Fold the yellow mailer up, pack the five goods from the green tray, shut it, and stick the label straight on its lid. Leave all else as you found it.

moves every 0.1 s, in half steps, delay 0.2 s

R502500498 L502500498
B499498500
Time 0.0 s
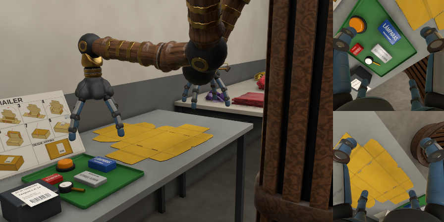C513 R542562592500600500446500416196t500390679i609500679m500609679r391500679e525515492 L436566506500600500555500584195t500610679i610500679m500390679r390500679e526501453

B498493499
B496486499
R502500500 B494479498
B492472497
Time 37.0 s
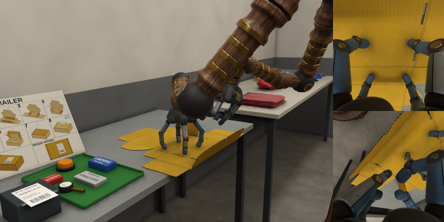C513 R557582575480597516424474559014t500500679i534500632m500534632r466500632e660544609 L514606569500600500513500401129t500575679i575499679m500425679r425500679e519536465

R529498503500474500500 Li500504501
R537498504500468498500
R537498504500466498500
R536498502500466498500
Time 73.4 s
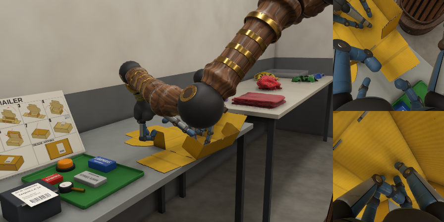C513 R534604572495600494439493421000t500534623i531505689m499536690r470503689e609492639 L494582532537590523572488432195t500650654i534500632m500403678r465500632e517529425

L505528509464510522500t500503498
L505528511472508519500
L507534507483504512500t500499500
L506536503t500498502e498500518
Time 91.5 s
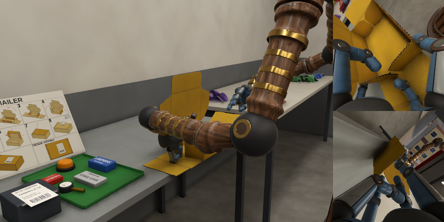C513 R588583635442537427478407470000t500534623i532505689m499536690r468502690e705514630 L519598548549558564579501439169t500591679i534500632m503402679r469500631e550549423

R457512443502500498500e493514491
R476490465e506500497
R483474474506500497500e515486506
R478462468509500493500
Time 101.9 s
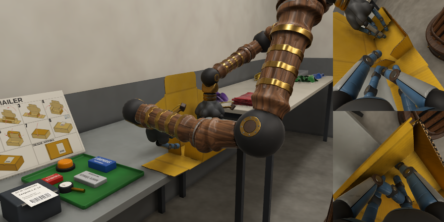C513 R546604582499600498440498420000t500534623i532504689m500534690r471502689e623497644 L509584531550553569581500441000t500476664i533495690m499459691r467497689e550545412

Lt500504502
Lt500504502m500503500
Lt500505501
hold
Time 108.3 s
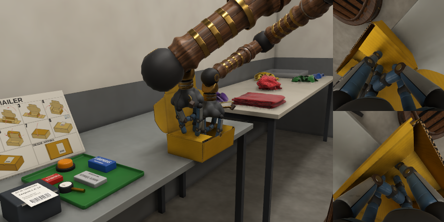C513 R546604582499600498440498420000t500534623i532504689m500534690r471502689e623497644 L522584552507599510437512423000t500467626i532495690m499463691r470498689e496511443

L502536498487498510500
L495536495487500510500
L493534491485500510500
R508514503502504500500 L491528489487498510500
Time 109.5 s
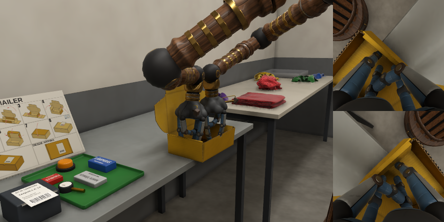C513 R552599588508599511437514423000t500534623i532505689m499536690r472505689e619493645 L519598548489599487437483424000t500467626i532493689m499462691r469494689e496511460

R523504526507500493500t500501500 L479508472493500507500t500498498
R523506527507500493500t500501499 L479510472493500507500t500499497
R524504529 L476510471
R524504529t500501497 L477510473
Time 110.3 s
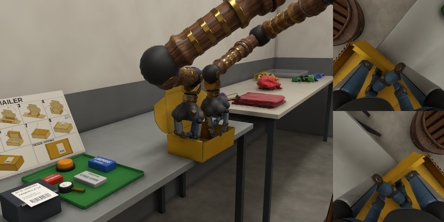C513 R558598594515597518438523425000t500534622i532524687m499536690r471524687e618490646 L515598542486598484438478425000t500467625i531478687m499462691r469478688e495509456

Rt500501499 Lt500499498
L484510482t500500495
R512506513t500500499 L486510485
R502508500502502500500 L496510496498500500500t500499497
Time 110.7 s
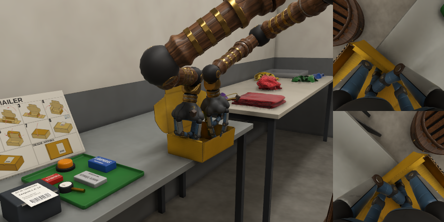C513 R558598594515597518438524425000t500534622i532524687m499536690r472524687e618490646 L515598542486598483438478425000t500466624i531477687m499460691r469477688e495509456

R495508489498502502500t500500499r505480501 L503512506500500498500t500498496
R494510487496500502500 L505512507502500498500t500498497e503502506
R495512491498500502500t500501501r503488500 L505514507504498498500t500498499e502502504
R497518494498500502500t500501500r500492500 L502520504t500499498
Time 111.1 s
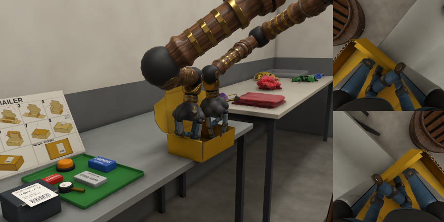C513 R556599592514598517437522425000t500534622i533513689m499536690r474512688e617491645 L516599544487598484437479425000t500467624i531487689m499462691r469487689e495510458

R502522498498500502500t500501499i501496500r498495501 L502524500t500498496r497506501
R502526500t500501498r494496501 L502530498502500498500
R504526500498500500500 L500532498
R504526500t500499501r500496500 L500530496t500500499
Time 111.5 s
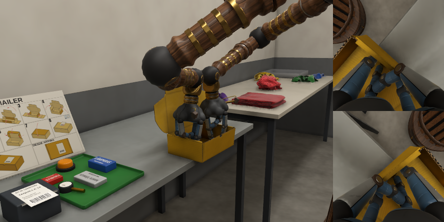C513 R555600591513598516437520425000t500535622i532507689m499536690r478506688e618492644 L517600545487598486437481424000t500466623i532492689m499461691r470492689e496510458

Rt500499505 Lt500500504
R504522500t500500505 Lt500498502
Rt500500504 Lt500498501
Rt500499505 Lt500499502
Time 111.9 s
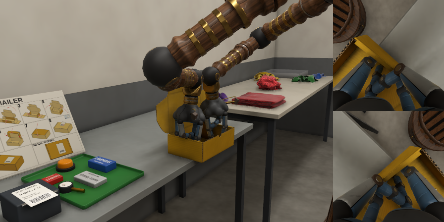C513 R555601591512598515437520425000t500535621i533507689m499537690r479506687e618493644 L517600546488598487437482424000t500465622i532492689m499460691r469493689e496511458

Rt500497505 Lt500501503
hold
R504520500e502504500 L500524496
R504516500e502500502 L502518498
R504510500 L502512498
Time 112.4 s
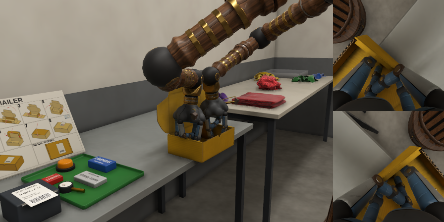C513 R555601591513598516437520425000t500535622i533506689m499537690r480505687e617493644 L517601545488598487437482424000t500464622i532493689m499458691r469493689e496511458

R504506500 L502506498
R500504504498500502500t500500499r499498500 L498502502t500502497
R491504513t500500498 L489502509t500503495
R478504523498498500500t500500498 L480502516502498500500t500502496
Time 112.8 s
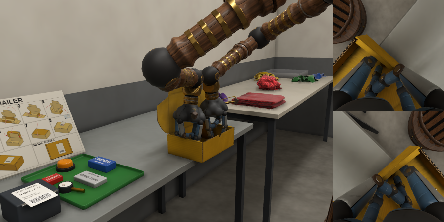C513 R554601590513598515437520425000t500534623i533506689m499537690r480504687e617492644 L517600546488598486437482424000t500465624i532493690m499459691r469493690e496511458

R465504532498496500500t500501500r494498502 L469502526502496500500t500499500
R456504539498496502500t500502501r492498503 L461504531500494500500t500496498
R454504542500496502500t500503499 L460504533t500494496
R460504539500496500500t500500501e481488496 L465504530502496500500t500498499
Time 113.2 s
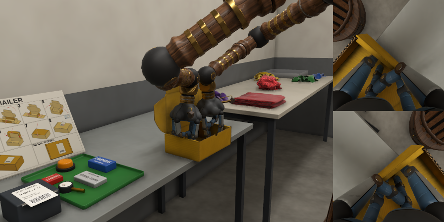C513 R550601595512598515438519424000t500534621i534506689m499536690r485505686e616491644 L513600550489598486438482424000t500468622i532494690m499464691r469494690e495510461

R469504530t500498499r499498500 L473504523502496500500
R480504518500498502500t500497499i499499500r502498500 L484502514
Ri498499500 L493502505t500500501
R500504504t500500502i500499500r497498501
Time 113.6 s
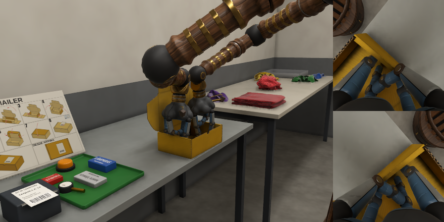C513 R541601603512598515440519422000t500534622i534506689m499537690r479505687e612489643 L505600556490598486440482422000t500466622i532494690m499461691r469494689e495509466

Rt500502501i500499500
Lt500499498
Rt500501501 B502503500
Rt500501499r498498501 Lt500498497 B509512500
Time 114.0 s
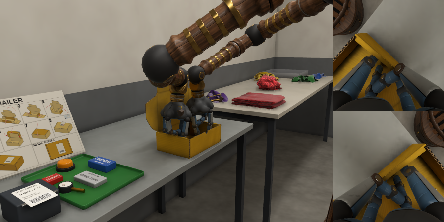C513 R540601604512598515441519422000t500534622i533506689m499535690r480504687e612489643 L504600557489598486440482422000t500466623i532494690m499461691r469494690e495509467

Rr499498500 Lt500498498 B519524501
Rt500501498r500498500 Lt500499500 B527534502
Rt500501500i499499500r500498500 B530539502
Rt500501503 B529539501
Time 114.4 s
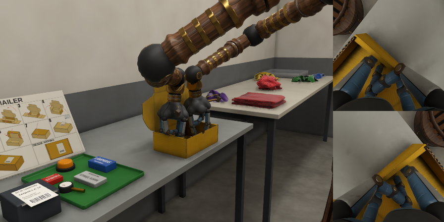C513 R534601602511598515441518422000t500534622i533506689m499536690r479504687e606489641 L499600556489598486441482422000t500466622i532494690m499461691r468493690e489509465

Lt500500499 B525533501
Rt500499504 Lt500500498 B517522501
Rt500498500
Rt500497499 Lt500499499
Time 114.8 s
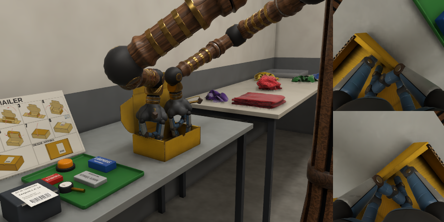C513 R512601595512598515441519422000t500535623i533506689m499538691r479503687e585489635 L477600549490599486441483421000t500466622i532494690m499461691r469493689e469509458

Rt500497500 Lt500497501
Rt500498503 Lt500498501
Rt500501503 L496504496500498500500t500499500
Rt500504499 Lt500500498
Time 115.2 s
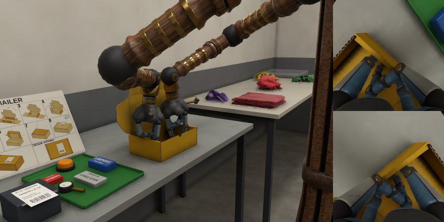C513 R510601595511598515441519421000t500533621i533506689m499535690r479503687e582489634 L475600548489598486441483421000t500466622i532494690m499461691r468493690e466509457

Rt500505496 Lt500501497
Lt500501497
Rt500499499 Lt500499499
Rt500497499 Lt500497500
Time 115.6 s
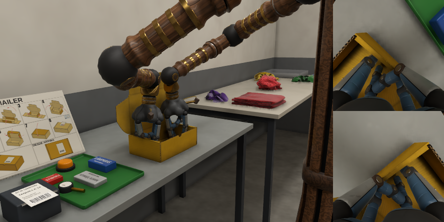C513 R510601595511598515441519421000t500535622i533506689m499537690r479504687e582489635 L475600548489598486441482421000t500466622i532494690m499461691r469493690e466509457

R500500498t500496500 L502500500500500500500t500495496
R497500494t500498504 L504500504t500499501
R497494490 L509494507t500500498
R498466482495500507500t500502502 L517462506504500498500t500500499
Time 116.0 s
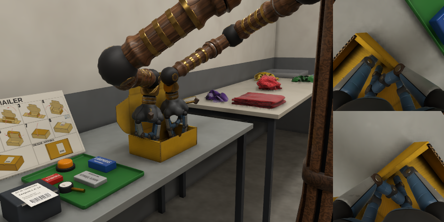C513 R509600595511598515441519421000t500532622i533505689m499535690r479503687e582489634 L475600548489598486441482421000t500465623i532494690m499460691r468493690e466509458

R499434476491498513500t500502500 L521430504506500497500
R502448486t500502498 L514446500
R504484496498500502500t500501498 L506482499500500498500
R500502498 Lt500499501
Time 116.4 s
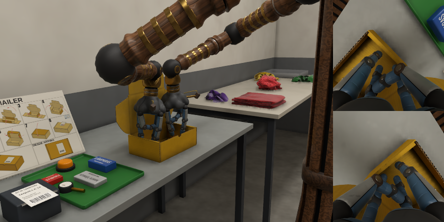C513 R508591591505599512441513420000t500534624i533505689m499536690r479502687e585486637 L478590550490599489441485421000t500466622i532494690m499461691r467497690e465507457

Rt500501500 Lt500500499
Rt500500499
R504490498500500502500 L504490498
R508456497495500507500 L505456495504500498500t500499499
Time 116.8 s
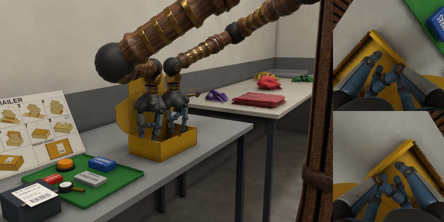C513 R509591591505599512441513420000t500534624i533505689m499536690r479502687e586486638 L478590550491599488441485421000t500467623i532494690m499461691r467497690e465507457

R516428500491498513500 L505426487506500497500
R534428518492498515500t500501499 L494426462505500495500
R553444536490498515500e602468543 L481442440505500495500t500499500
R565466553490498515500t500501500 L471462421505500495500t500499499
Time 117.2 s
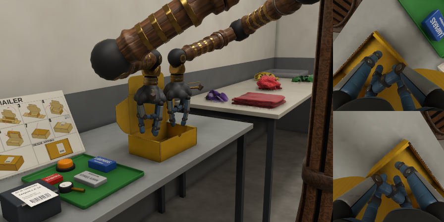C513 R511580591498600508441505419000t500533623i533505689m499535690r479502687e592482642 L479579548493599492440489420000t500467622i532494690m499462691r467497690e463504453

R571484560489498513500t500501499 L466478411505500493500e498484398
R574492564489500513500 L463484410503498494500
R574494566489500513500 L463484410504498496500
R574494564490498515500e639484498 L464484412505500495500t500499499
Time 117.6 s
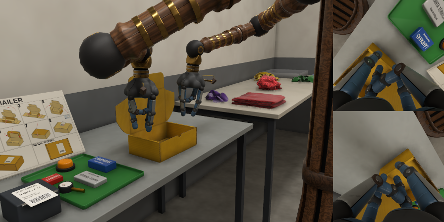C513 R525573603487599500442493419000t500534623i533505689m499536690r479502687e619477650 L472571530497600496440495420000t500467623i532494690m499462691r467497690e462501432

R576492562490498515500 L466484419504500496500
R576492564489498513500 L482492452502500498500t500499500
R565494559491498513500t500501500 L496498486t500499499
R538498534t500500499
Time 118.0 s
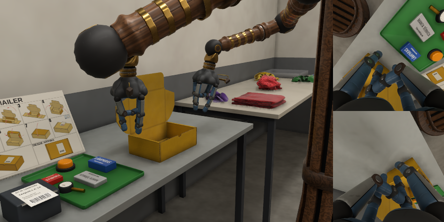C513 R541571617476597492445480419000t500534623i533505689m499536690r479502687e651474650 L464567513500600500441500420000t500467623i532495690m499462691r467497690e466498410

R511502509498500502500 L500502500
R500502498
hold
Rt500501499
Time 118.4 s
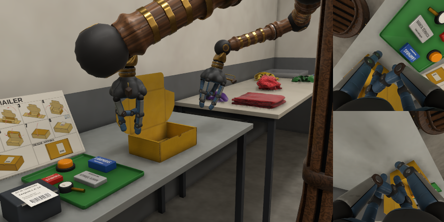C513 R547571624471595489446474420000t500533623i533505689m499536690r479502687e666472646 L464567512500600500440500420000t500467623i532495690m499462691r467497690e466498408

Lt500499500
R502500500t500501500 L502498498t500499499
Rt500501499
hold
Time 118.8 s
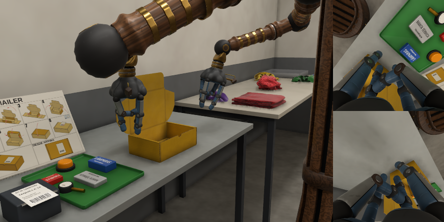C513 R547571624471595489446474420000t500534623i533505689m499536690r479502687e666472646 L464567512500600500440500420000t500467623i532495690m499462691r467497690e466498408

hold
Lt500500501i501500500m500505499r499500500
R502500498 Lt500511519i514501502m500492501r486501502
Lt500555556i541503501m500468500r459502501
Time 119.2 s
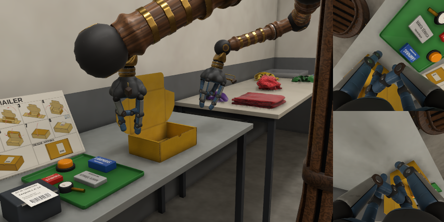C513 R548571624471595489446474420000t500534623i533505689m499536690r479502687e666472646 L464567512500600500440500420000t500467623i532495690m499462691r467497690e466498408

Rt500501500 Lt500611559i558504495m501443494r442503495
Rt500500499 Lt500621531i562504488m501445490r439502487
Lt500583501m501461490
Lt500539491m500476491r477501491
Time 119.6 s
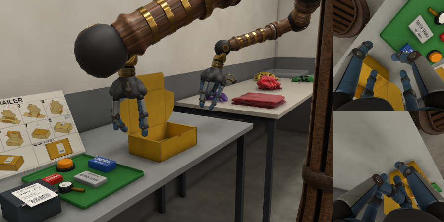C513 R548571624471595489446474420000t500534624i533505689m499536690r479502687e666472646 L464567512500600500440500420106t500549686i577498689m500423690r422499690e466498408

Li508501496
Lt500506498
Lr499500500
Rt500501500 Lt500501500
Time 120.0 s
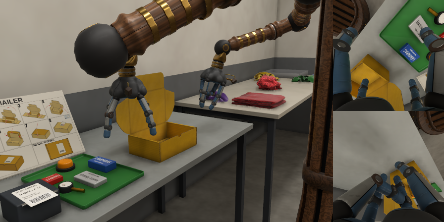C513 R548571624471595489446474420000t500534623i533505689m499536690r479502687e666472646 L464567512500600500440500420195t500609679i608500679m500392679r391500679e466498408

Rt500500502i501500500m500498499r499500500 Lt500499500
Rt500491517i514499502m500511501r484500503
Rt500447553i540497501m500535501r454499504
Rt500391559i557496496m501561494r436498499
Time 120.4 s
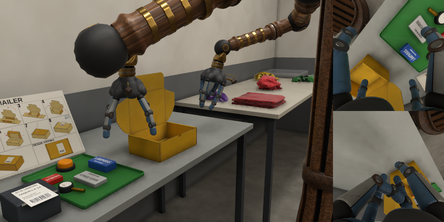C513 R548571624471595489446474420000t500533624i533505689m499535690r478502687e666472646 L464567512500600500440500420195t500610679i609500679m500390679r390500679e466498408

Rt500375531i561496488m501559489r433498490
Rt500414502i543498488m501540489r456499490
Rt500459491m500521492r472500490
Rt500488496
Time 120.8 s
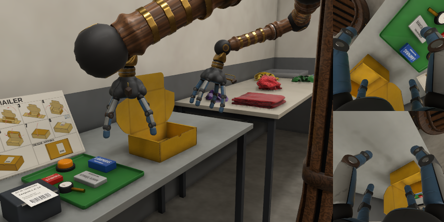C513 R548571624471595489446474420163t500413685i595500685m500596685r410500686e666472646 L464567512500600500440500420195t500610679i609500679m500390679r390500679e466498408

Rm500504498r493500497
hold
hold
Rt500508500i497500500m500497500r503500500 L465516476500476500500t500496500i496500500m500504500r504500500
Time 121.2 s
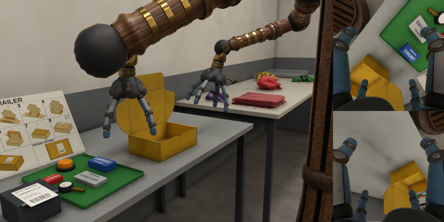C513 R548571624471595489446474420196t500391679i610500679m500609679r391500679e666472646 L464567512500600500440500420195t500610679i609500679m500390679r390500679e466498408

Rt500513500i491500500m500491500r509500500 L428534454500452500500t500490500i491500500m500509500r509500500
Rt500511500i488500500m500488500r512500500 L417542443500444500500t500488500i488500500m500512500r511500500
Rt500508500i489500500m500489500r511500500 L419540443500442500500t500490500i489500500m500511500r511500500e529522468
Rt500505500i489500500m500489500r511500500 L419540445500442500500t500493500i489500500m500511500r511500500e525520475
